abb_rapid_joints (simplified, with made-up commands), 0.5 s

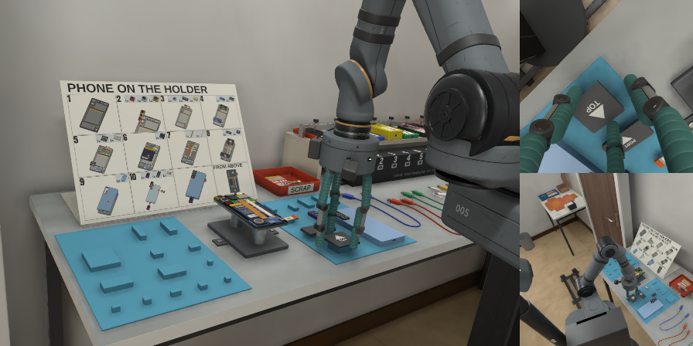R joints -8 96 31 136 -4 15 -16, 225 -244 33, 0 -1 -100, 96 26 0, 59. Torso joints 745. Base. Camera 647 439 390, -34 -89 -30, -94 32 10
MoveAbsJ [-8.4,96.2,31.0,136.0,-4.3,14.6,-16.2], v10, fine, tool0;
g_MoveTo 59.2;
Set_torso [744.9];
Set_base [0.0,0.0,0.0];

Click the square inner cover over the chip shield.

MoveAbsJ [-3.9,80.6,26.6,122.1,-9.7,35.9,-10.9], v200, fine, tool0;
g_MoveTo 56.2;
